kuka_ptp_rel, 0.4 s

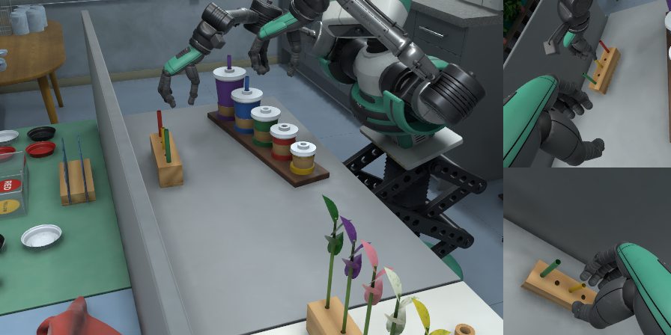R joints 133 11 -93 65 -101 83 -120, 679 6 987, -1 -1 -100, 99 -10 -1, 30, tips 15 24 125, 21 69 126, 4 69 125, -12 70 121, -27 71 110. L joints 150 60 -86 97 117 -87 1, 499 204 1112, 1 0 -100, -71 70 0, 44, tips 15 -17 124, 21 -76 126, 4 -76 125, -12 -77 122, -28 -79 110. Torso joints 102. Base. Camera 922 1284 1495, -28 -83 -48, -95 32 0

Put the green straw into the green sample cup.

R: PTP_REL {A1 -4.19, A2 -11.63, A3 0.46, A4 -20.64, A5 0.61, A6 -6.01, A7 -12.39}
L: PTP_REL {A1 0.05, A2 -0.10, A3 0.01, A4 0.04, A5 -0.02, A6 -0.01, A7 0.12}
